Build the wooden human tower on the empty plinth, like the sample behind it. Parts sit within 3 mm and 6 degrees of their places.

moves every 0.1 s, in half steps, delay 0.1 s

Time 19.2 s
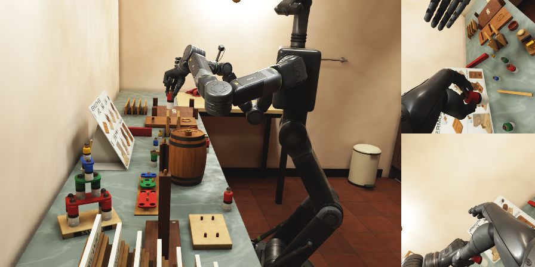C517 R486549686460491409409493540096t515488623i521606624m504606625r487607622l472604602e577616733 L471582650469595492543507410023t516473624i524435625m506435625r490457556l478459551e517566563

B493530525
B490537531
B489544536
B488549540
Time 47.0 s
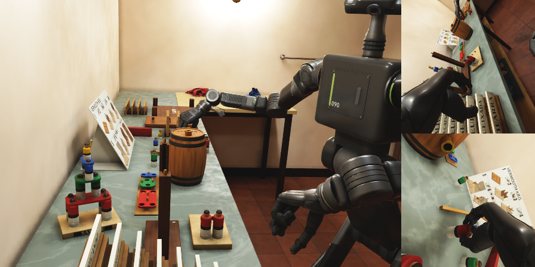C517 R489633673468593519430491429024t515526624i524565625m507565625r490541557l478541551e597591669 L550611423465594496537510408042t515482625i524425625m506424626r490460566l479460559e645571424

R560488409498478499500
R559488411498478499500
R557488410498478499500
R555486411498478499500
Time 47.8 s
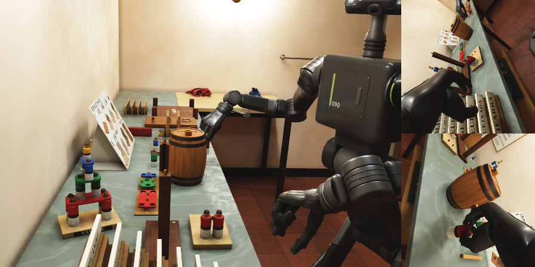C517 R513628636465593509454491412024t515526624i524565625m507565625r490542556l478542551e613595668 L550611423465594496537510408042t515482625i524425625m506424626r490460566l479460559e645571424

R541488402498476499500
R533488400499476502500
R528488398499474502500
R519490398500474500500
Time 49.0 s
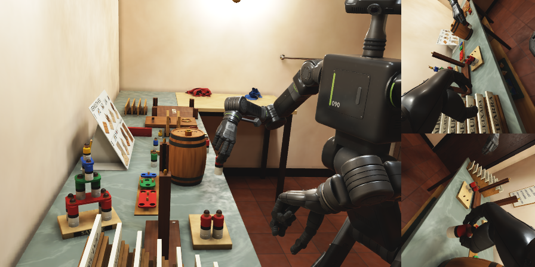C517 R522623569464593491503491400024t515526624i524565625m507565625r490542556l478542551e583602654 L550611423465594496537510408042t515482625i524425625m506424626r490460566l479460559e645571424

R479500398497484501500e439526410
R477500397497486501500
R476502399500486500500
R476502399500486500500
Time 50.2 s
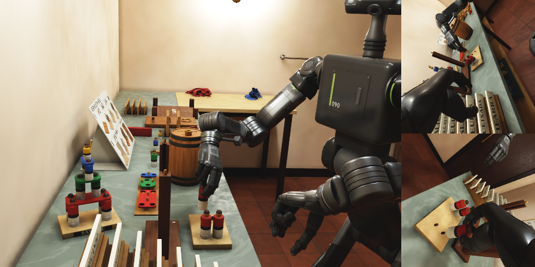C517 R508627510468593482530492405024t516527624i524565626m507565625r490543556l478542551e554605602 L549612422465594496537510408042t515482625i524425625m506424626r490460566l479460559e645571424

R500498504498500499500
hold
hold
R501508503501500498500
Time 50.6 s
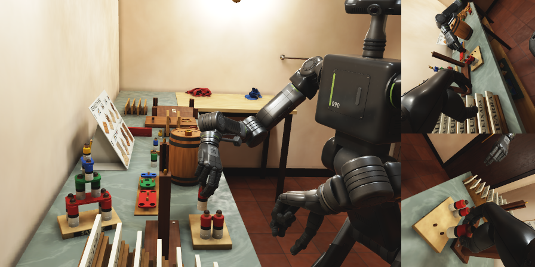C517 R507627509468593482530492405024t516527624i525565626m507565625r490543556l478542551e554605601 L550611423465594496537510408042t515482625i524425625m506424626r490460566l479460559e645571424

R499518502502500496500
R499522502500500496500
R501520503
R501516503
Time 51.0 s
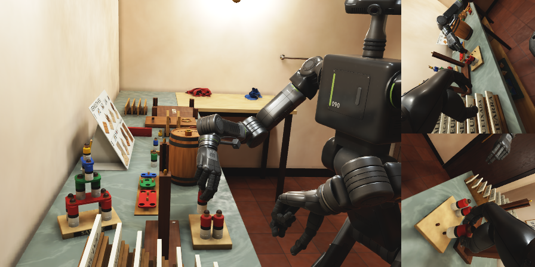C517 R507630509470594483530492405024t516527624i525565626m507565625r490543556l478542551e554605601 L549612422465594496537510408042t515482625i524425625m506424626r490460566l479460559e645571424

R501512503
R501510503
R501512503
R501514503
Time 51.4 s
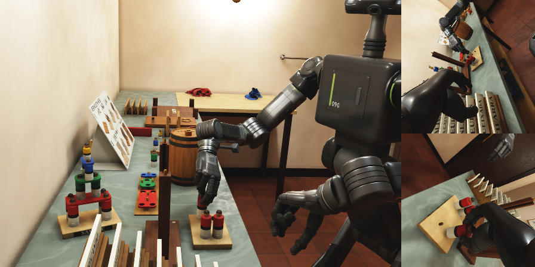C517 R507634510471594482530491405024t516527624i525565626m507565625r490543556l478542551e555606601 L549611423465594496537510408042t515482625i524425625m506424626r490460566l479460559e645571424

R503512504
R501506503
hold
R501498503
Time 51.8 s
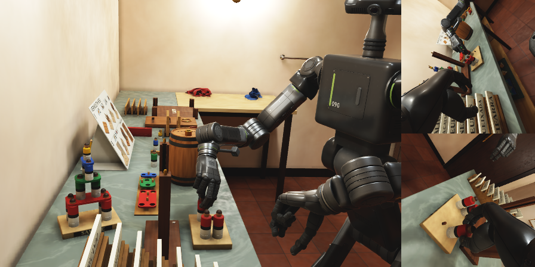C517 R507637510471594482530491405024t516527624i525565626m507565625r490543556l478542551e556606601 L549611423465594496537510408042t515482625i524425625m506424626r490460566l479460559e645571424

hold
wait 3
R500500504
hold
R500498504
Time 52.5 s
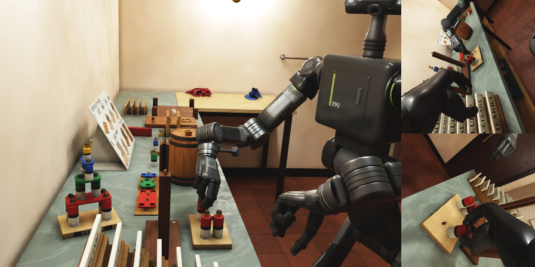C517 R507637510471594482530491405024t516527624i525565626m507565625r490543556l478542551e556607601 L549611423465594496537510408042t515482625i524425625m506424626r490460566l479460559e645571424

hold
hold
Rt501507499i499496499m499496499
Rt500501500i500499500m500499500
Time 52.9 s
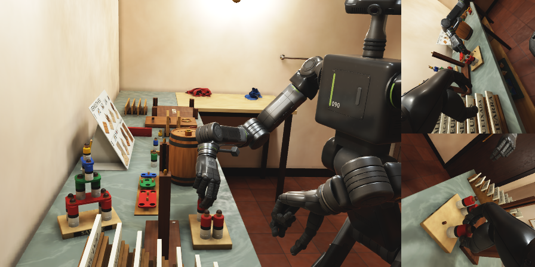C517 R507637510471594482530491405024t516527624i525565626m507565625r490543556l478542551e556607601 L549612423465594496537510408042t515482625i524425625m506424626r490460566l479460559e645571424

Rt500499500i500501500m500501500
R501500503t500499500i500502500m501502500
Rt500498500i500502500m500502500
Rt500498500i500503500m500503500
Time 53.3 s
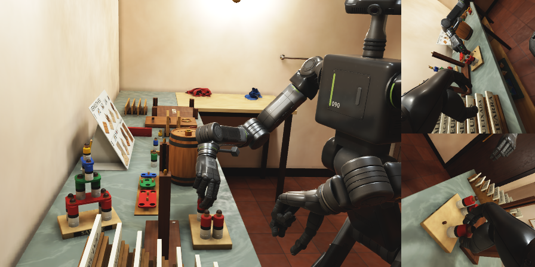C517 R507637510471594482530491405027t516525625i525567626m507567626r490543556l478542551e556607602 L549611423465594496537510408042t515482625i524425625m506424626r490460566l479460559e645571424

Rt500493500i500508500m500508500r500499502l500499501
Rt500494500i499507500r500498506l501498505
Rt499496500r500499505l500498504
Rr500499503l501498504
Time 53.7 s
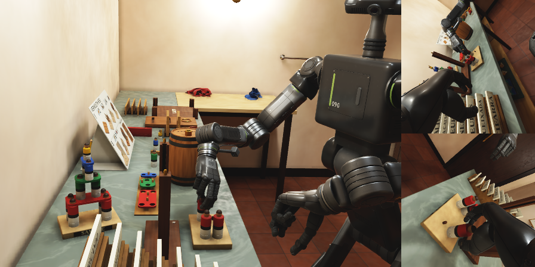C517 R507637510471594482530491405041t516519625i524575626m507574626r490541560l479540554e556607602 L549611423465594496537510408042t515482625i524425625m506424626r490460566l479460559e645571424

Rr500500502l501498503
hold
Rr500500502l500500502
Rr500500502
hold
Rr500500502l500501501
hold
R501490503t500499500i500501500m499501500r500499501
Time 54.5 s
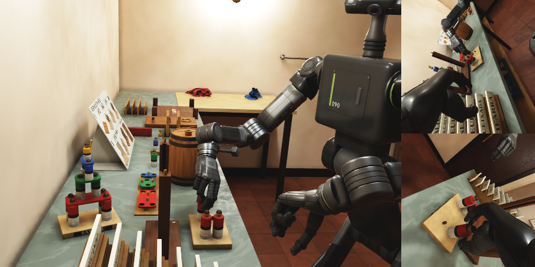C517 R507637510471594482530491405042t515518625i524575626m507575626r490541565l479539559e556607602 L549612423465594496537510408042t515482625i524425625m506424626r490460566l479460559e645571424

R501474503l500500501
R502458505
R503444513501500498500e489490499
R507438530501502498500
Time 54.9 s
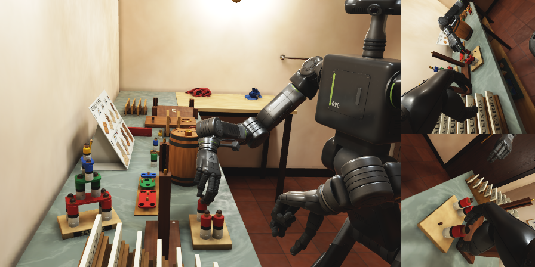C517 R507631510471594482530491405044t515517625i524576626m506576626r490540566l478539560e555606602 L549612423465594496537510408042t515482625i524425625m506424626r490460566l479460559e645571424

R513438560501506498500
R519448585501508498500
R521458597499510497500 L500496504
R523466603500510496500
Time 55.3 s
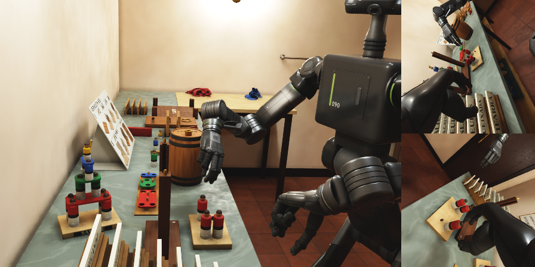C517 R510619524471594484525491404044t515517625i524576626m506576626r490540566l478539560e555605610 L549612423465594496537510408042t515482625i524425625m506424626r490460566l479460559e645571424

R521472604502510496500
R521476604502512496500
R521480604499512497500e536492585
R520482605499512497500e543490586
